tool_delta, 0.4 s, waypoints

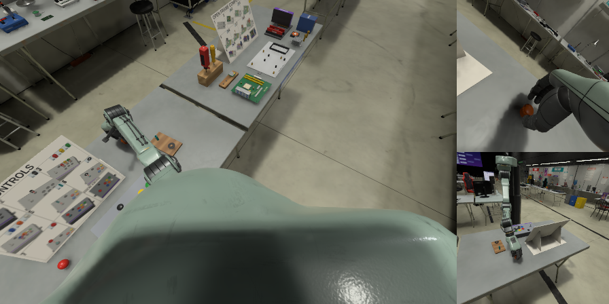R -564 771 484, 0 100 0, -89 0 46, 40, tips 20 26 149, 31 85 150, 8 86 150, -13 48 80. Base. Camera 1616, 0 89 46, 100 0 0

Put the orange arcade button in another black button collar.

R500500514500500500473t499508500i500490500m500490500r500500500
